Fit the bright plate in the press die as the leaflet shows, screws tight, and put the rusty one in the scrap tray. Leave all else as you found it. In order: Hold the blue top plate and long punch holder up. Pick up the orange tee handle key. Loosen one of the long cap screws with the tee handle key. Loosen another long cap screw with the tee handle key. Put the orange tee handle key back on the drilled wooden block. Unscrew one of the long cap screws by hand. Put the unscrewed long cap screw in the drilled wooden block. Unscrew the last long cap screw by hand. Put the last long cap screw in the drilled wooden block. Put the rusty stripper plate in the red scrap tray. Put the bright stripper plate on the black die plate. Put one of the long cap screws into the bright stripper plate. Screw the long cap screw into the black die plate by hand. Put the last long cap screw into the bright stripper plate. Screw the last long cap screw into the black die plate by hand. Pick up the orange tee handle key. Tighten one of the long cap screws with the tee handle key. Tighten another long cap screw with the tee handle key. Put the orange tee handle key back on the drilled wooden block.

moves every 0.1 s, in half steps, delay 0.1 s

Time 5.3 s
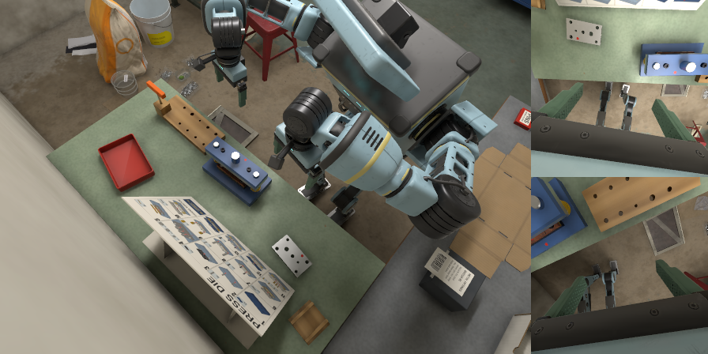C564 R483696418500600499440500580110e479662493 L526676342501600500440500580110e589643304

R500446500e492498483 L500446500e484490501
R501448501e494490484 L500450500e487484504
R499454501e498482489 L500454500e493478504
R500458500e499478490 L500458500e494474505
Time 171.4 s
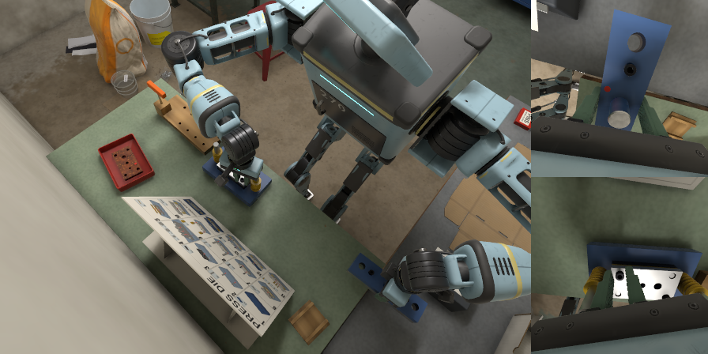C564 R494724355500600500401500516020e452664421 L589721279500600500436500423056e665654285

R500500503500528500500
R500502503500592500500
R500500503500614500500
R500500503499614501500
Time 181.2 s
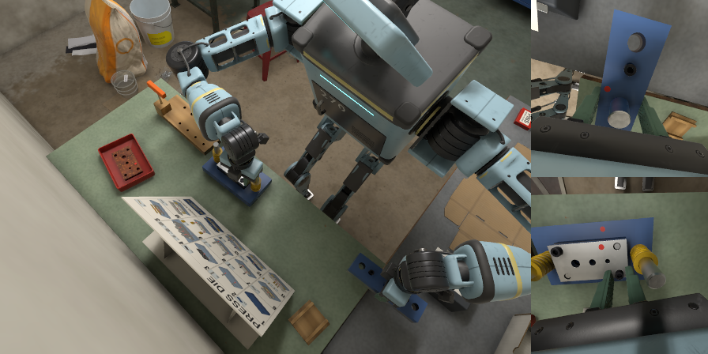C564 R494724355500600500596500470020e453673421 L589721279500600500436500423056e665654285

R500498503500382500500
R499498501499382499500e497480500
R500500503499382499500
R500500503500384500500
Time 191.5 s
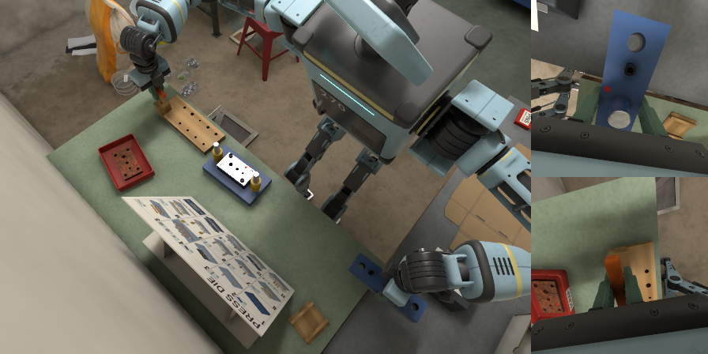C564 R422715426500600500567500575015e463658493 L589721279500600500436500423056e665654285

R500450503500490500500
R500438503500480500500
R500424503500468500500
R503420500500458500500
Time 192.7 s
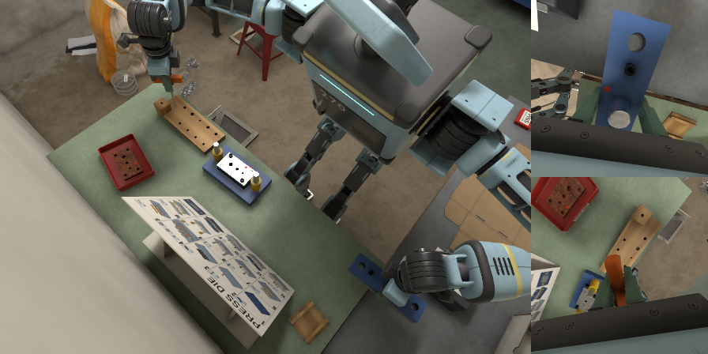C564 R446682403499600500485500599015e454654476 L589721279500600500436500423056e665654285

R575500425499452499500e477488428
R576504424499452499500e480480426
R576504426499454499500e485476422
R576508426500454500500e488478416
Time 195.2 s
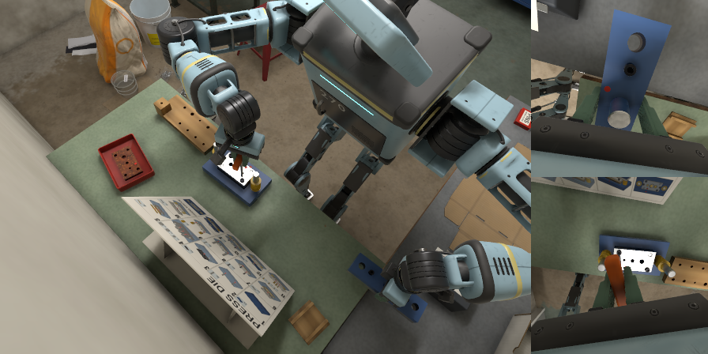C564 R494696355500600500406500534015e452653419 L589721279500600500436500423056e665654285

R500520506499504501500
R500516503
R500510503
R500506503
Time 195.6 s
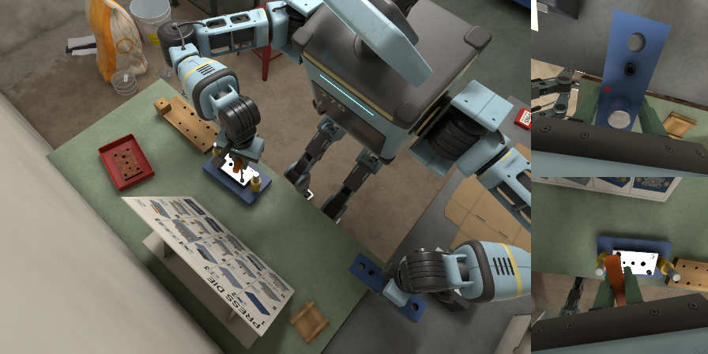C564 R493701355499600500406499535015e452656420 L589721279500600500436500423056e665654285

R500506503
hold
hold
hold
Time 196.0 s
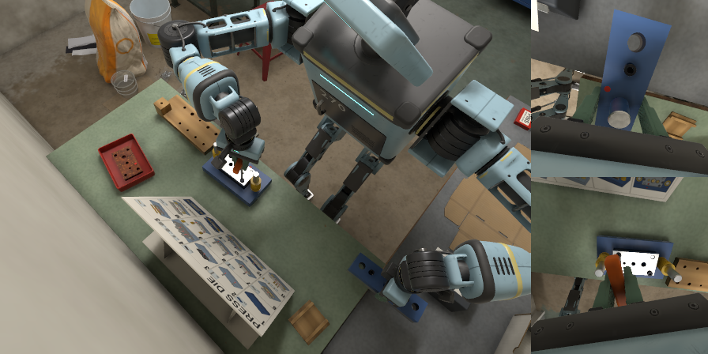C564 R493701355499600500406499535015e452656420 L589721279500600500436500423056e665654285

R500506503499492499500
R499506501499488499500
R501506501500504500500
R501506501500520500500
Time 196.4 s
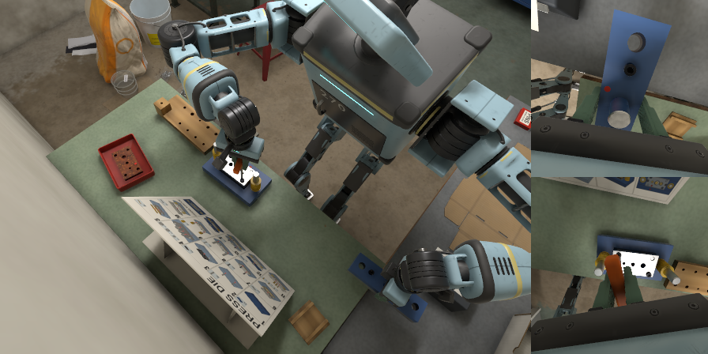C564 R493701355499600500406499534015e452656420 L589721279500600500436500423056e665654285

R501506504499504499500
R500506506499484499500
R500506503499496499500
R499506501500518500500
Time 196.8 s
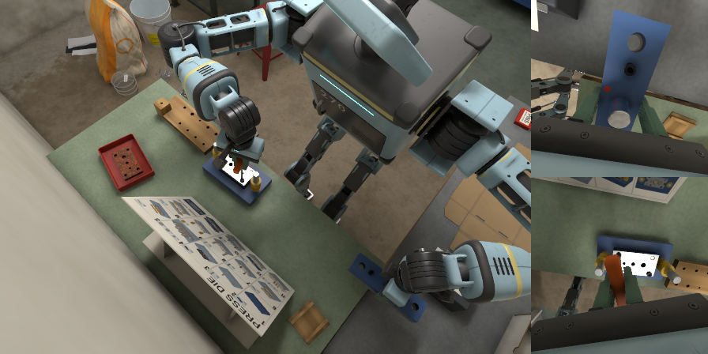C564 R493701355499600499406500534015e452657421 L589721279500600500436500423056e665654285

R500506503500510500500
R500506503500494500500
R500506503500492500500
hold
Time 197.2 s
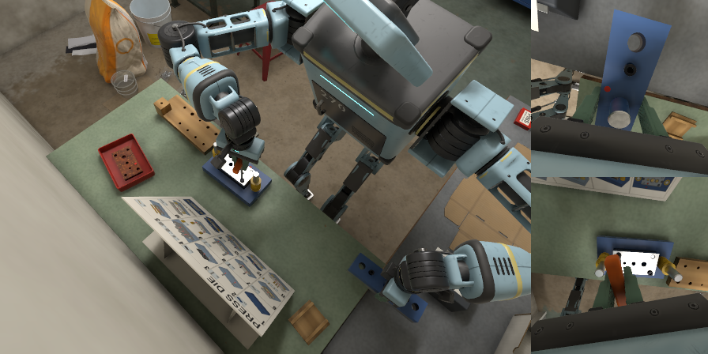C564 R493701355499600499407499536015e452657420 L589721279500600500436500423056e665654285

hold
R499506501500484500500
R500506500500476500500
R501506501499510499500
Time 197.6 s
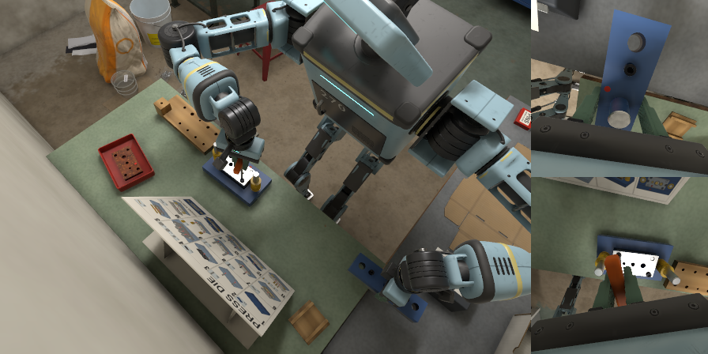C564 R493701355499600500404499527015e452657420 L589721279500600500436500423056e665654285

R503506503499540499500
R501506504499508499500e498498504
R500506506499466499500
R498506504500494500500
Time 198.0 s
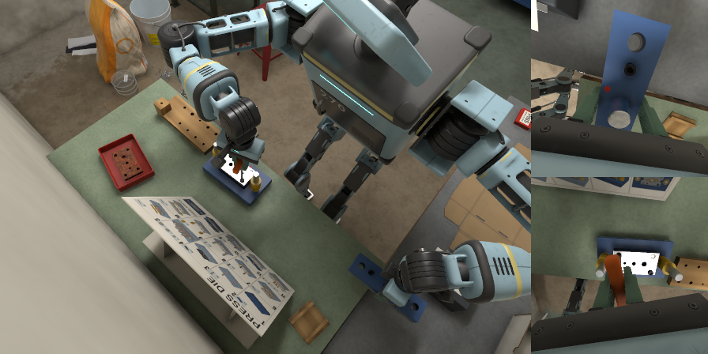C564 R494701355499600499404500530015e451656421 L589721279500600500436500423056e665654285

R498506504501536499500
R498506504501522499500
R500506503500488500500
R500506503500482500500
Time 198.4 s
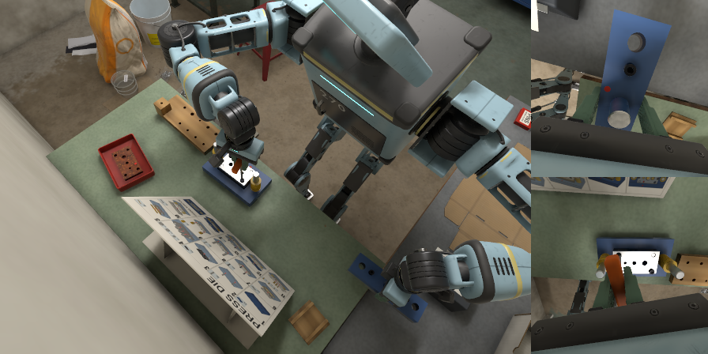C564 R493701355500600499408500538015e452656421 L589721279500600500436500423056e665654285

hold
R500506503
hold
R500504503
R500498503
R500490503
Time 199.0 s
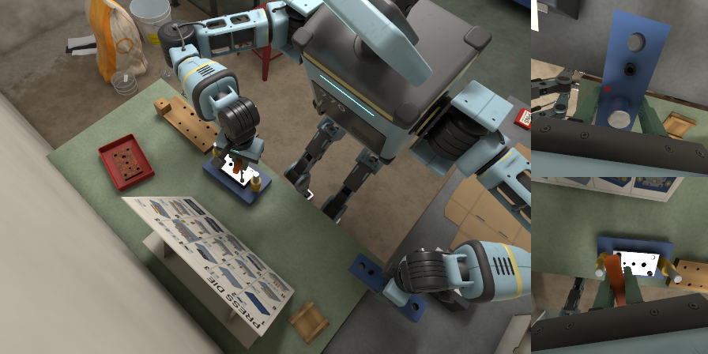C564 R493701355500600499406500535015e452657420 L589721279500600500436500423056e665654285

R500478503
R501470501
R501472501
R500480503
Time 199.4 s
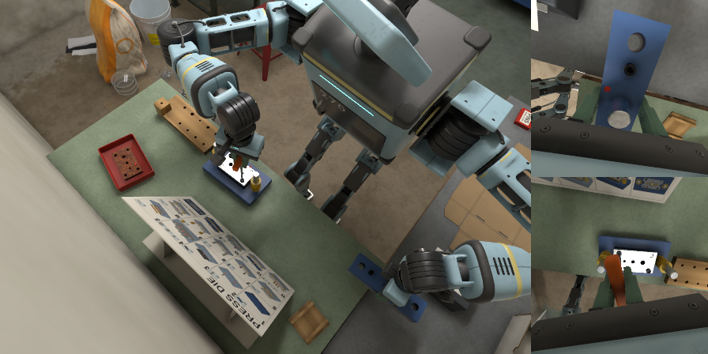C564 R494696355500600499406500535015e452655420 L589721279500600500436500423056e665654285

R498490504
hold
hold
hold
R501510504500496500500
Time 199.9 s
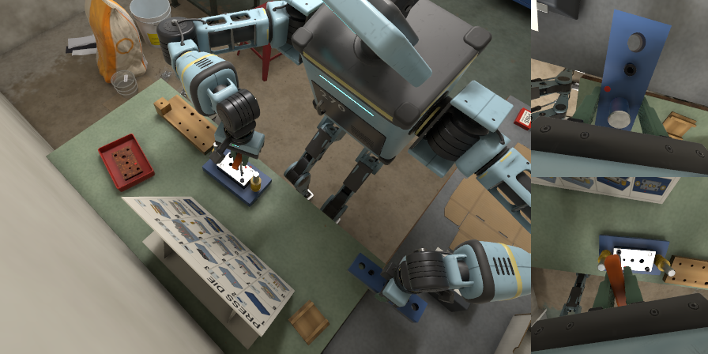C564 R493695355500600499406500535015e452653420 L589721279500600500436500423056e665654285

R503520503500492500500
R501524501500492500500
R500522503500492500500
R500516503
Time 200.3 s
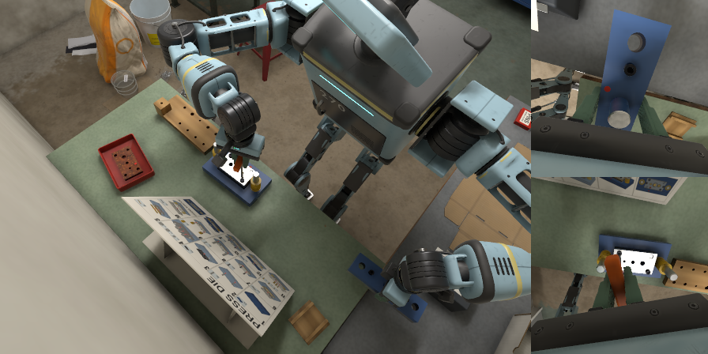C564 R494699355500600500405500530015e452656420 L589721279500600500436500423056e665654285

R500510503
R500508503
R500506503
R500504503
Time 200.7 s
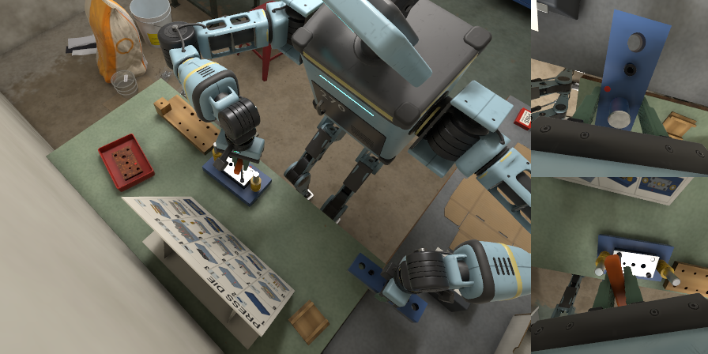C564 R494701355500600499404500529015e452657420 L589721279500600500436500423056e665654285

hold
hold
hold
R498498504500544500500e500492503
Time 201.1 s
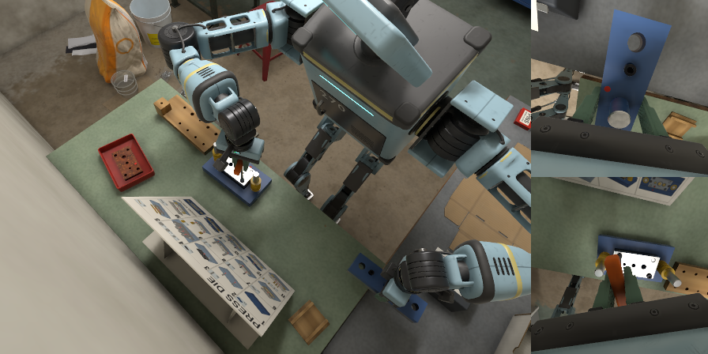C564 R494702355500600499404500529015e452657420 L589721279500600500436500423056e665654285

R498498504500588500500
R500498503500602500500
R500498503500602500500
R501498504500602500500
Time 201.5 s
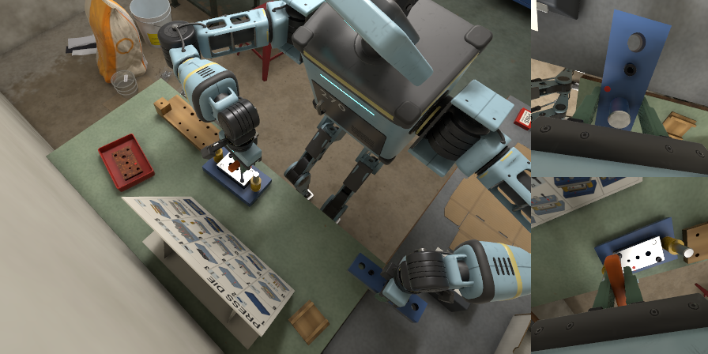C564 R494702355500600500447500585015e452657420 L589721279500600500436500423056e665654285

R501498504500602500500e499494501
R500498503500602500500
R500498503500604500500
R500498503500604500500
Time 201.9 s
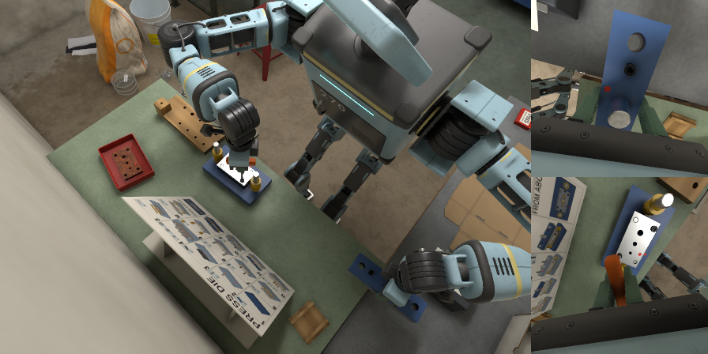C564 R494702355500600500523500597015e452656420 L589721279500600500436500423056e665654285

R500498503499602501500
R500498503499604501500e500494500
R500498503500604500500
R500498503500604500500
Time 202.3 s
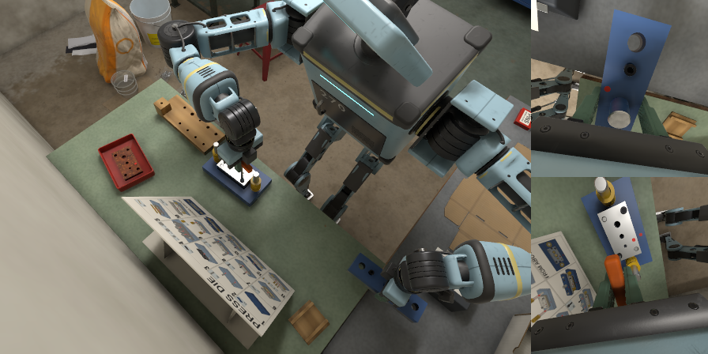C564 R494702355500600500579500561015e452656420 L589721279500600500436500423056e665654285

R500498503499604501500
R500498503499602501500e500494500
R498498504500602500500
R498498504500602500500
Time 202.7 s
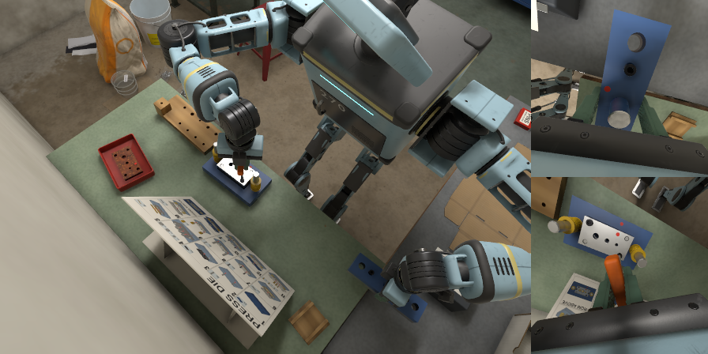C564 R494702355500600500599500486015e452656420 L589721279500600500436500423056e665654285

R500498503499598501500
R500498503500576503500
R500498503500550500500
R498498504500538500500e498492504
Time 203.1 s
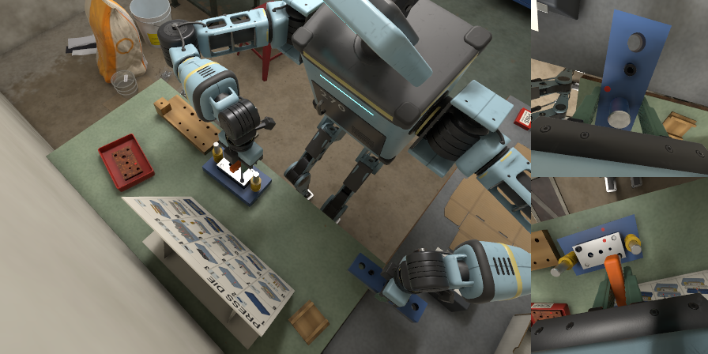C564 R494702355500600499569499427015e452656420 L589721279500600500436500423056e665654285

R498498504500536500500
R500498503501536501500
R500498503501536501500
R498498504499534501500
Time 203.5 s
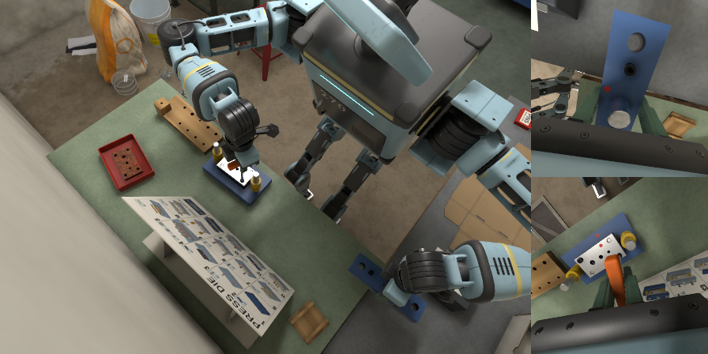C564 R494702355500600500546500411015e452655420 L589721279500600500436500423056e665654285

R498498504499534501500
R498498504500536500500
R500498503501536501500
R500498503501538501500
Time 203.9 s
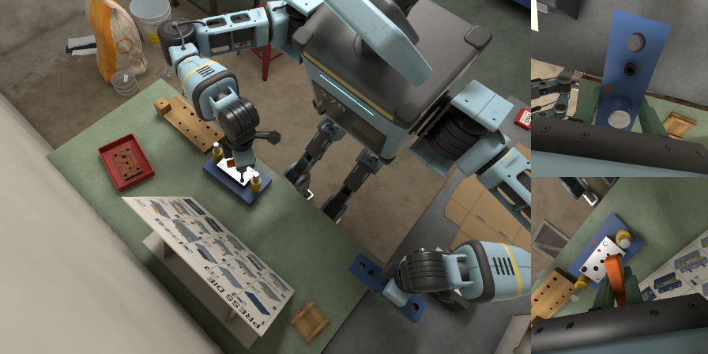C564 R494702355500600499522499402015e452655421 L589721279500600500436500423056e665654285

R498498504500538500500
R498498504500536500500
R498498504501534501500
R500498503501528501500
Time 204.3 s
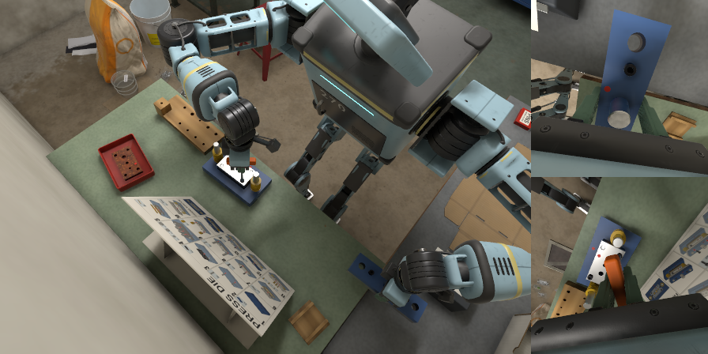C564 R494702355500600499499499400015e452655421 L589721279500600500436500423056e665654285

R500498503500520500500
R498498504499516501500
R498498504499514501500
R500498503500514500500
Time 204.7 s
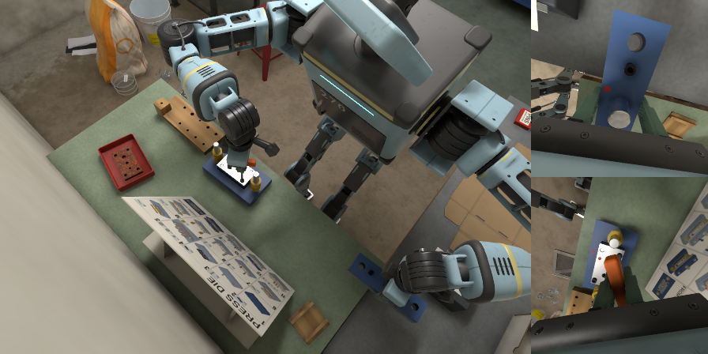C564 R494702355500600499486499401015e452655421 L589721279500600500436500423056e665654285

R500498503500516500500
R500498503500516500500
R500498503500496500500 L500482503
R500498503500492500500
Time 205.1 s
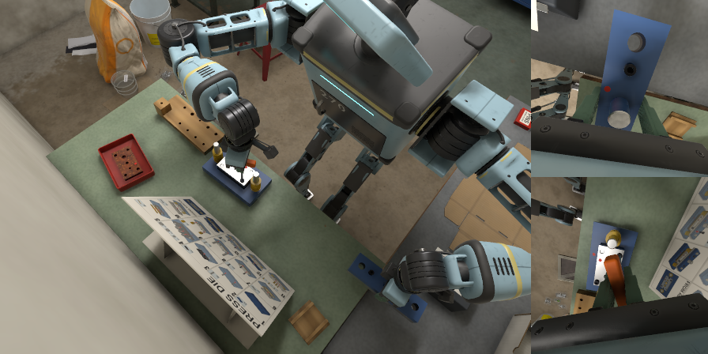C564 R494702355500600499479499402015e452655421 L589721279500600500436500423056e665654285

hold
hold
hold
R500500503500496500500
R500498503500494500500
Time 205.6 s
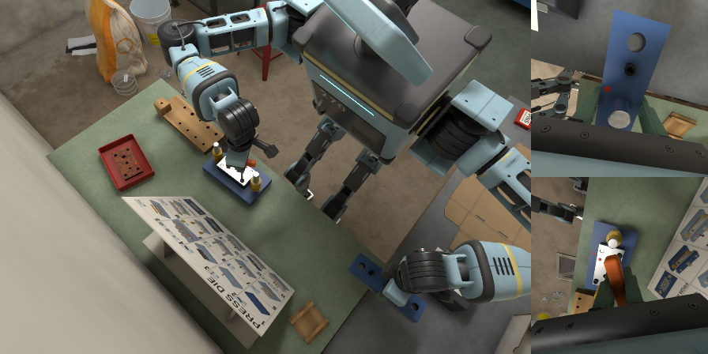C564 R494702355500600499482500402015e452655420 L589721279500600500436500423056e665654285

R500488503
R501478504499496501500
R501476504499480501500
R498480504500460500500
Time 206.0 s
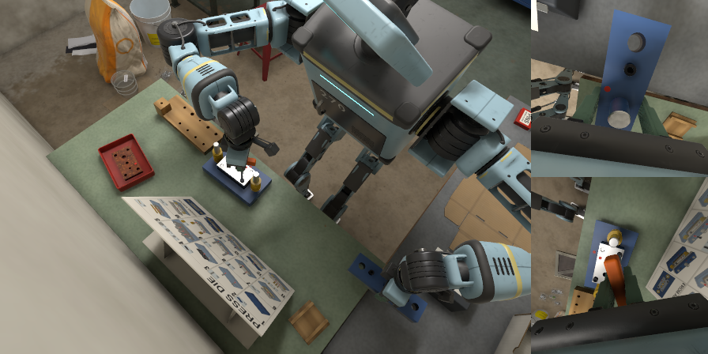C564 R494699355500600499487499401015e452654420 L589721279500600500436500423056e665654285

R497480506500438497500
R497480508500418497500
R495482513500406500500
R495486515499402501500
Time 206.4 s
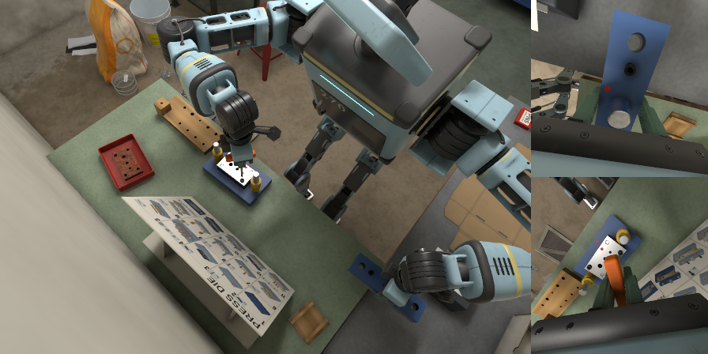C564 R493696355501600500530499405015e451653421 L589721279500600500436500423056e665654285

R494488520500404500500e495496515
R491490522500402500500e495496518
R491492525499402499500e495500521
R490496528501400499500e495504521
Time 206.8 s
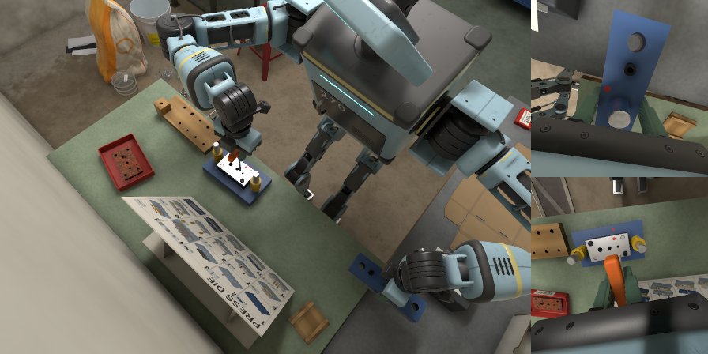C564 R492693359500600500591500459015e450653425 L589721279500600500436500423056e665654285

R488498528500402500500e495488527
R488498528499402499500e495482532
R488500531500402500500e495496530
R489502529500402500500e495506527
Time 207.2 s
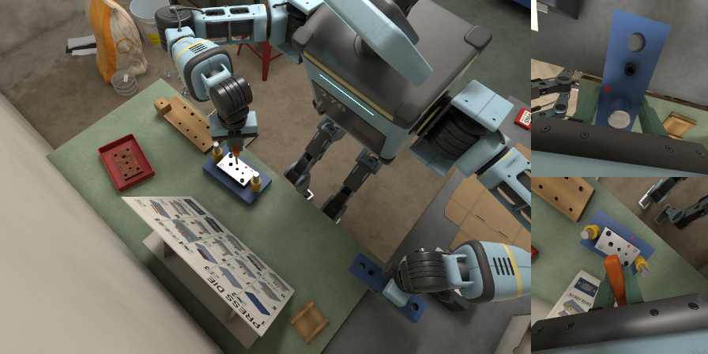C564 R489692364500600501597499523015e449651430 L589721279500600500436500423056e665654285

R490504528500402500500e495510527
R489504526500402500500e496512525
R488504525501400499500e498510524
R489504524501402499500e498508524
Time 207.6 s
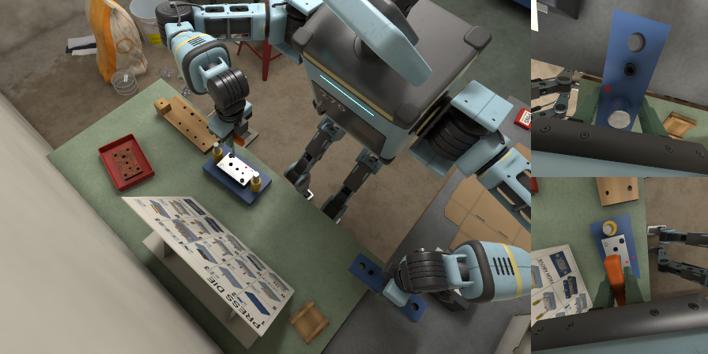C564 R486694371499600501547500588015e448654437 L589721279500600500436500423056e665654285

R494504520499402499500e498508521
R495504518499402499500e499508517
R495502515500402500500e498506515
R494502514500402500500e499506514
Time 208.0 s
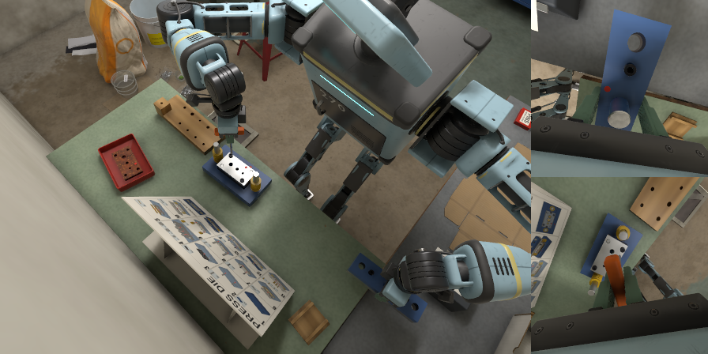C564 R485694374500600500484500599015e448655441 L589721279500600500436500423056e665654285

R495502510500406500500e498506513
R497498508500414500500
R498500507500434500500
R498498507500460500500
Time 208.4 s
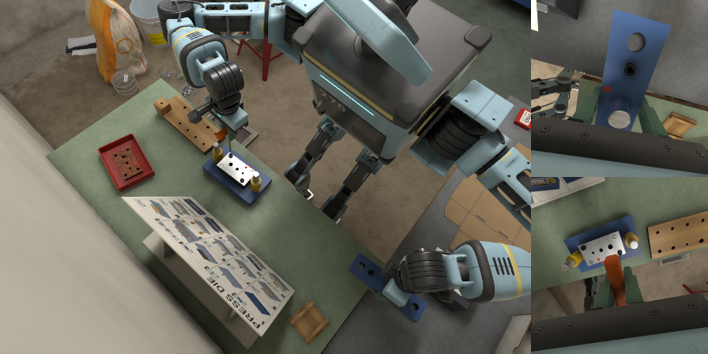C564 R484695376499600500419499559015e448656443 L589721279500600500436500423056e665654285

R498500507500480500500
hold
hold
hold
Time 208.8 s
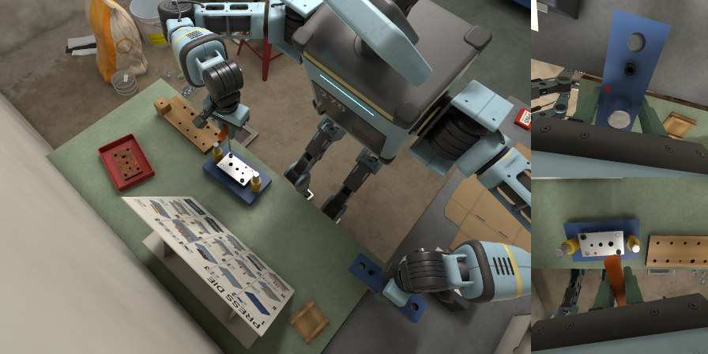C564 R484695376499600500412499548015e448657444 L589721279500600500436500423056e665654285

R501510501
R500520500500502497500
R500524500
R500522500499502499500
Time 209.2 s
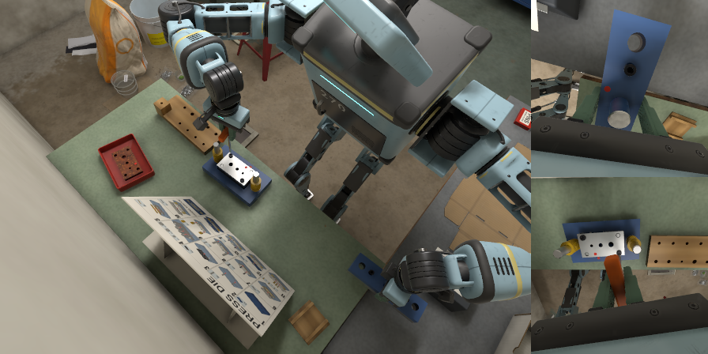C564 R484698376500600500413500549015e448659444 L589721279500600500436500423056e665654285

R500516503
R500510503
R500508503
R500506503
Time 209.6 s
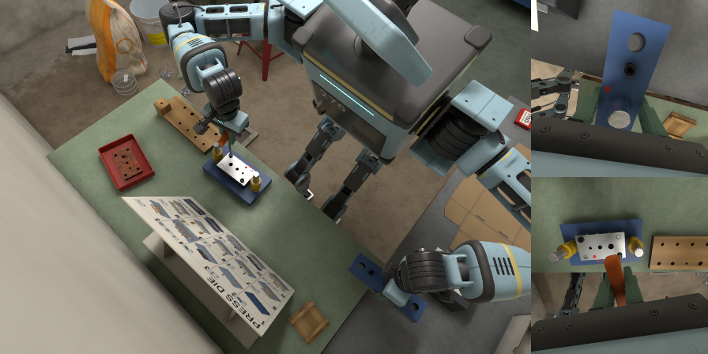C564 R484701376501600500413501549015e448660444 L589721279500600500436500423056e665654285

hold
hold
hold
R500500503500544500500
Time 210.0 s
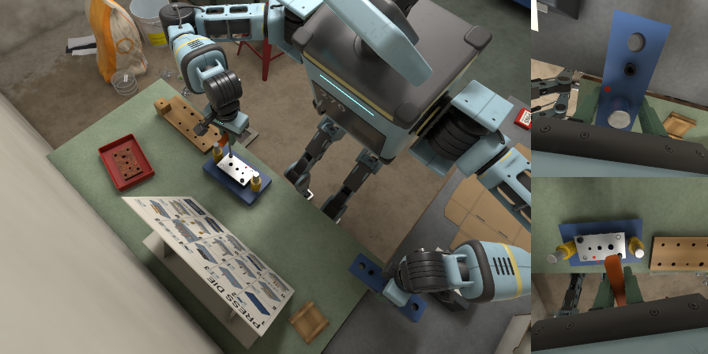C564 R484702376501600500413501549015e448661444 L589721279500600500436500423056e665654285

R500500503500588500500
R500500503500604500500e500494500
R500500503500604500500
R500500503500604500500
